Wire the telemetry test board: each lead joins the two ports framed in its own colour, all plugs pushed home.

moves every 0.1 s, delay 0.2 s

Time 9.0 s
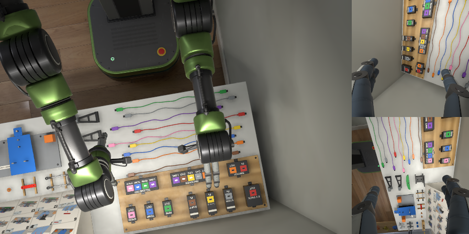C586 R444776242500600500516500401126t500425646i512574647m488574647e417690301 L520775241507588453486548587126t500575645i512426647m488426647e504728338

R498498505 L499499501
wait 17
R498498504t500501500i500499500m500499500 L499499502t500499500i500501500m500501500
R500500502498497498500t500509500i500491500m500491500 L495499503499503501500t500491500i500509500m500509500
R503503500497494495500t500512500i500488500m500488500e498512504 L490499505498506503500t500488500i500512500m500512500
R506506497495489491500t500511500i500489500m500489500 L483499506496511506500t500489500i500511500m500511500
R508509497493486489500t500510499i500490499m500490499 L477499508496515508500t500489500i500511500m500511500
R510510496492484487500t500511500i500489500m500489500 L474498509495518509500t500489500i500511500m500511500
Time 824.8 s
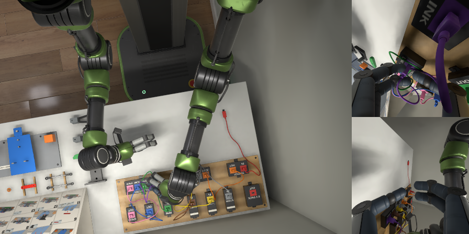C586 R477819257589533532527406522014t500484630i512515630m488515630e428799328 L474838215438578506543540419007t500513629i512483632m488494626e523785309

L502491508t500502500i500504497m500486507
L504483510t500501500i500504498m500490505
L507469511i500501501m500502500
L510461512i500499502m500507498
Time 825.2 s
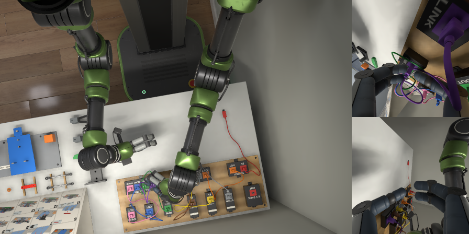C586 R477819257589533532527406522014t500484630i512515630m488515630e428799329 L474836216439579506543540419015t500515630i512486629m488480633e524786311

L510464510m500507497
L507474507m500505498
L504486504
hold
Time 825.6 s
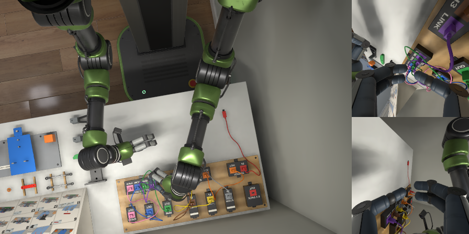C586 R477819257589533532527406522014t500484630i512515630m488515630e428799329 L477825220439579505543540419013t500516630i512486631m488484631e525788314

hold
hold
hold
R501494501e500495500 L500495501e500494498
R501486501e500487500 L500486501e500486498
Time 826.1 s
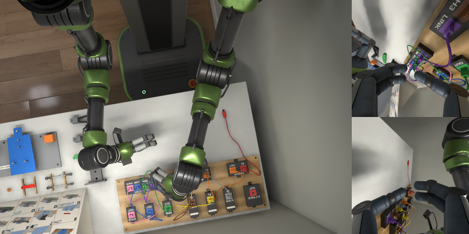C586 R477819257589533532527406522014t500484630i512515630m488515630e428799328 L477823220438579506543540419013t500516630i512486631m488486631e525788314

R501476501e500479499 L500476501e499478498
R500470501e500475499 L500470502e499473498
R500468502e500473498 L501468502e499472498
R500470501e500473499 L501470501e500472498
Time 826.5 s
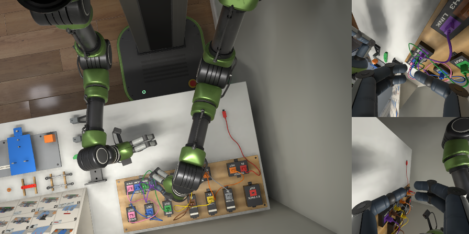C586 R477815257589533532527406522014t500484630i512515630m488515630e428796328 L477819220438579506543540419013t500516630i512486631m488486631e525784314

R500475501e500473500 L501475501e500472498
R501484501e500478500 L500484501e500477499
hold
hold
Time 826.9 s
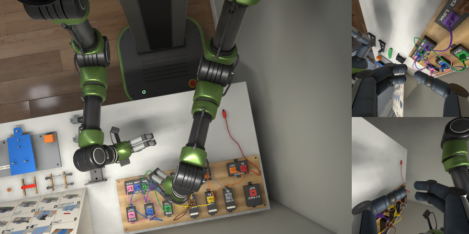C586 R477805257589533532527406522014t500484630i512515630m488515630e428787328 L477809220438579506543540419013t500516630i512486631m488486631e525775313

hold
R500499501
hold
hold
R498502491501501499500 L507501507501497498500t500504500i500495500m500496500
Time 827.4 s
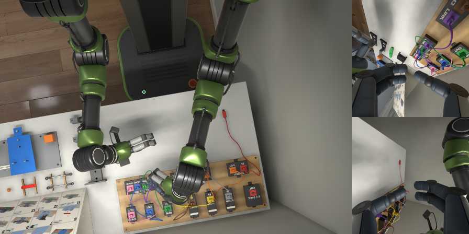C586 R477803257589533532527406522014t500484630i512515630m488515630e428783329 L477807220438579506543540419013t500516630i512486631m488486631e525772314

R495505479502501499500 L514503514502494496500
R490509461504501498500 L524506524503490494500
R487512450505502497500 L531509531504486492500
R486512447505502497500 L538512538505483490500
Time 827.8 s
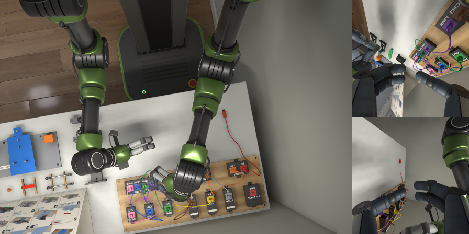C586 R476804253590531532526406520014t500484630i512515630m488515630e428783326 L480808223440580505547540422019t500519630i512482631m488483631e526773315

R488511454505502497500 L541513542506481489500
R492507469 L543512544506480488500
R496503484 L544513544506480488500
L544513545506480488500
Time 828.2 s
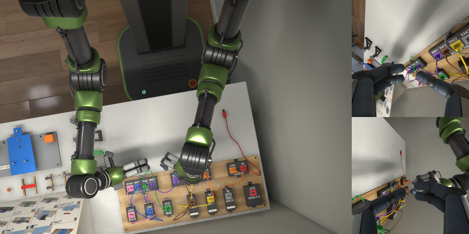C586 R472808236591525532522403514014t500484630i512515630m488515630e427779309 L492812235449586498566538435021t500520630i512481631m488482631e529778327

R500499500 L544513544506480488500
L544513544506480488500
L544514543506480488500
L544514543506480488500
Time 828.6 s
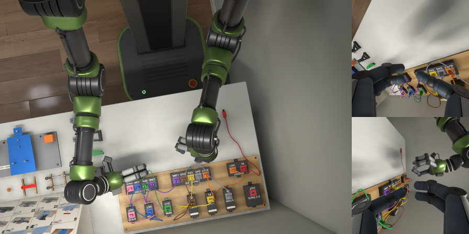C586 R471809233591525532522403513014t500484630i512515630m488515630e427778304 L507817250462592494584531455021t500520630i512481631m488482631e532782341

L544514543506480488500
L543514544506480488500
L543515543506481488500
L541518541506481488500
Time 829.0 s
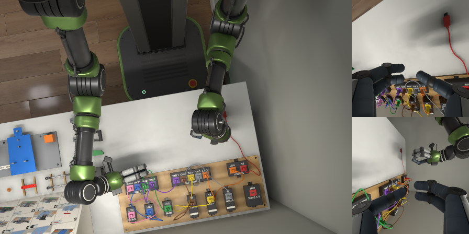C586 R471809233591525532522403513014t500484630i512515630m488515630e427778304 L522822264477597493595521479021t500520630i512481631m488482631e536784353

L538523538506481488500
L531530532506481489500
L524535525505483490500
L515529516504488492500
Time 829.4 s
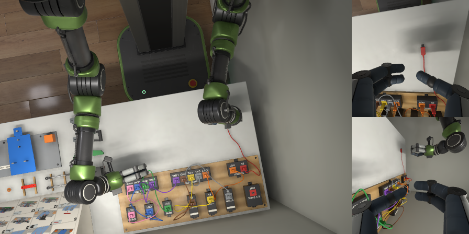C586 R471809233591525532522403513014t500484630i512515630m488515630e427778304 L536828278491600496600509502021t500520630i512481631m488482631e538784363

L509519509502492495500
L504508504
hold
hold
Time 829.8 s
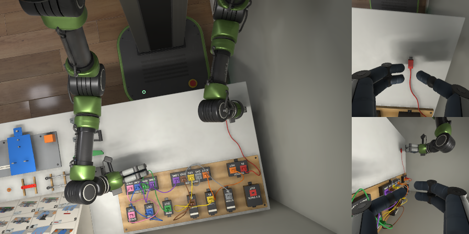C586 R471809233591525532522403513014t500484630i512515630m488515630e427778304 L542837283500600500599500516021t500520630i512481631m488482631e538784366

hold
L500509502
L500517503
L501523504
L501522503
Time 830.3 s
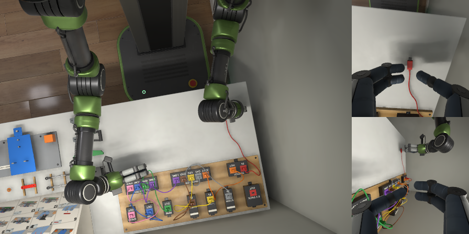C586 R471809233591525532522403513014t500484630i512515630m488515630e427778304 L542839283500600500598500517021t500520630i512481631m488482631e538784366

L501519503
L500515502500501500500
L500509501
hold
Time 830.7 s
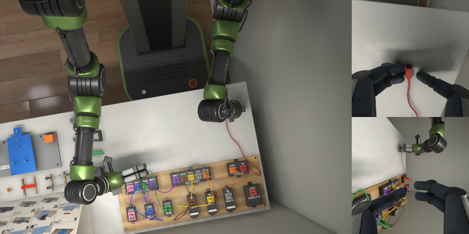C586 R471809233591525532522403513014t500484630i512515630m488515630e427778304 L542847284500600500599500517021t500520630i512481631m488482631e538784366

hold
Lt500497501i500505500m500505500
Lt500496501
Li500505500m500505500
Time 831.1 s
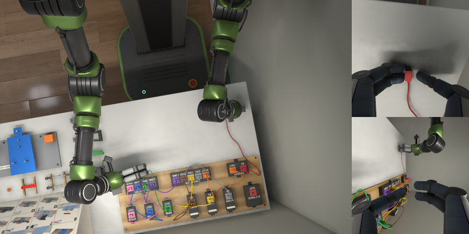C586 R471809233591525532522403513014t500484630i512515630m488515630e427778304 L542848284501600500599499517020t500519629i512481631m488482631e538784366

Lt500496501i500505500m500505500
Lt500496501i500505500m500505500
Lt500501501i500505500m500505500
Lt500500499i500501499m500501499
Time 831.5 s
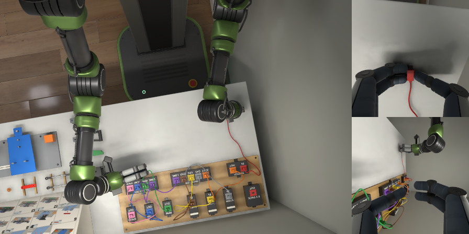C586 R471809233591525532522403513014t500484630i512515630m488515630e427778304 L542848284501600500599499517011t500515628i512486631m488487631e538784366

Lt500498499i500502498m500502498
Lt500495497i500503497m500502497
Lt500495498
hold
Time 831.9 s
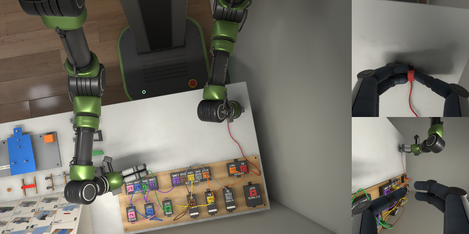C586 R471809233591525532522403513014t500484630i512515630m488515630e427778304 L542848284500600500599500516009t500515628i512488630m488489630e538784366

Li500503499m500503499
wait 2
Lt500494498i500505498m500505498
Lt500492496i500506497m500506497
Li500507497
L500500501m500507497
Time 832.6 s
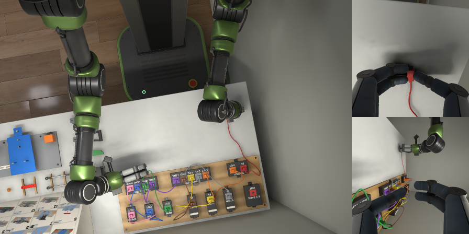C586 R471809233591525532522403513014t500484630i512515630m488515630e427778304 L542848284500600500599500516008t500513627i512488630m488489630e538784366

L500498501
L500496501
L500493501
L500490501
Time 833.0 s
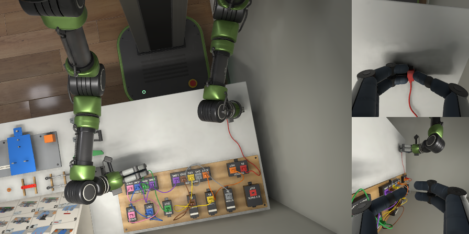C586 R471809233591525532522403513014t500484630i512515630m488515630e427778304 L542848284500600500599500516007t500513627i512488630m488489630e538784366

L500490501
L500491501
hold
L500497501
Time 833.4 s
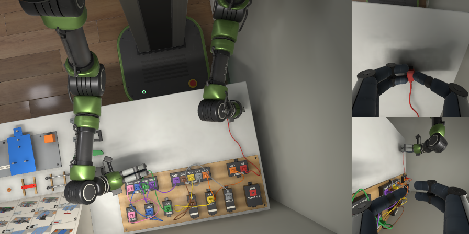C586 R471809233591525532522403513014t500484630i512515630m488515630e427778304 L542845284500600500599500516007t500513627i512488630m488489630e538784366

hold
hold
L500498501
L500495501
L500487501
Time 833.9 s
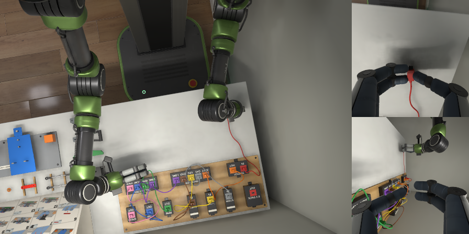C586 R471809233591525532522403513014t500484630i512515630m488515630e427778304 L542844284500600500599500516007t500513627i512488630m488489630e538784367

L499480500499501500500
L497473496496504499500
L494470492492508498500
L492469488488512497500t500493497i500507496
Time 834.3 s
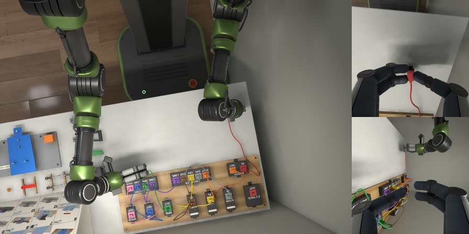C586 R471809233591525532522403513014t500484630i512515630m488515630e427778304 L542840284500600500599500516007t500513627i512488630m488489630e538784367

L490471485486515497500
L489473484485516497500
L488475482484517496500
L487480479484517496500
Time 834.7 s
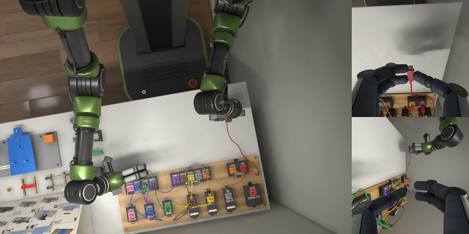C586 R471809233591525532522403513014t500484630i512515630m488515630e427778304 L539830279503599486600498502007t500513628i512488630m488489630e539783370

R502500501 L485485477483517496500
R511500503 L484489474483517497500
R523501506 L483491473483518497500
R540503510 L483492473484518496500
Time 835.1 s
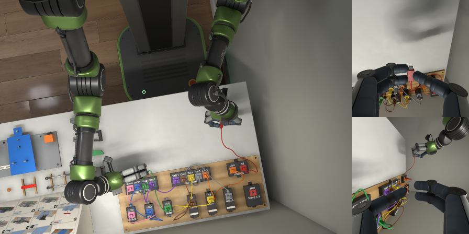C586 R471809233591525532522403513014t500484630i512515630m488515630e427778304 L535823271503595468598491483007t500513628i512488630m488489630e541783374

R554504513 L483493473483517496500
R563505516 L483493472483517497500
R566505516 L483493472483517497500
R566505516 L484493472484517497500
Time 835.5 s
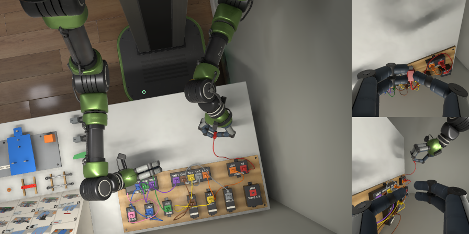C586 R485810236591525532522403513014t500484630i512515630m488515630e430778307 L529820261499587450592482466007t500513628i512488630m488489630e543782376

R562504515 L485493474484516497500
R549503512 L487495480488513497500
R533502509 L491496487491509498500
R517501505 L495498494495505499500
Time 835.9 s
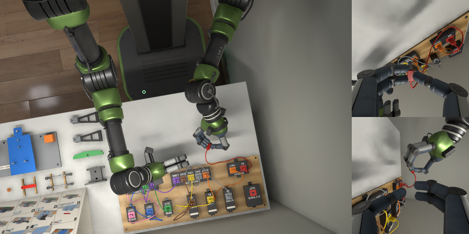C586 R507812242591525532522403513014t500484630i512515630m488515630e436779309 L524818251491576436584471453007t500513628i512488630m488489630e543782376

hold
L499499500
hold
hold
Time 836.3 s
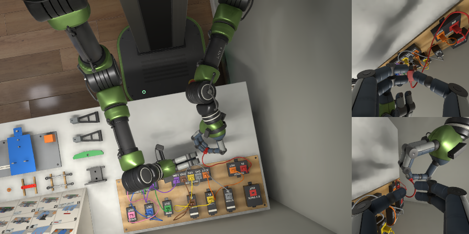C586 R513813243591525532522403513014t500484630i512515630m488515630e438779309 L522817248488573433580467450007t500513628i512488630m488489630e543782376

R508501503502498501500
R516503506504496503500
R523504508505494504500
R525505508505494504500
R522505509
